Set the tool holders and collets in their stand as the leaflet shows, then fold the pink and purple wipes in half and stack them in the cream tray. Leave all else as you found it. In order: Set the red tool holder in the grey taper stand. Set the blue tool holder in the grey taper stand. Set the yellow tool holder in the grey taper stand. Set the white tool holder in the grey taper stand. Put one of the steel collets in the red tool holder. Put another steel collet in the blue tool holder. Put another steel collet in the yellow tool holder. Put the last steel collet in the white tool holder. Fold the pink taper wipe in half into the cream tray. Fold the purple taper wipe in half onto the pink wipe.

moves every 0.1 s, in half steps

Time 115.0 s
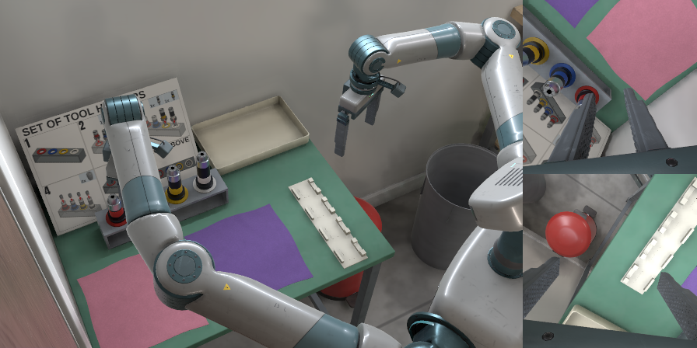C549 R566787527501600500437501422128e647732554 L433773468490599503486501401037e476727392

hold
hold
hold
hold
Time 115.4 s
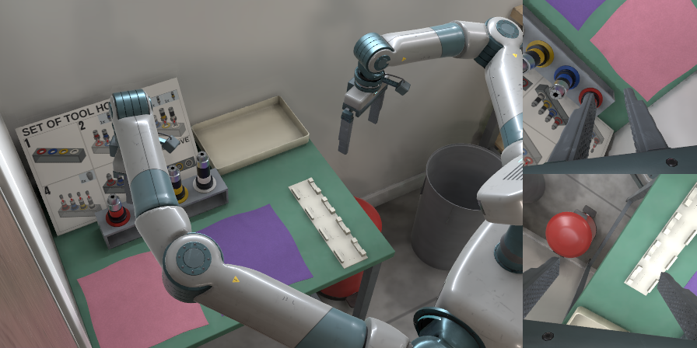C549 R568787529500600500437500422128e648732554 L435773470489599502486500401037e476727393

hold
hold
hold
hold
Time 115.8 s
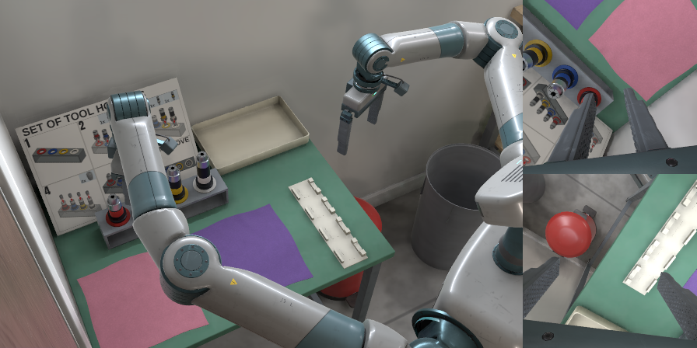C549 R568787529500600500437500422128e647732554 L435773470489599502486500401037e476727393

hold
hold
hold
R498498494500502500496 L502500496
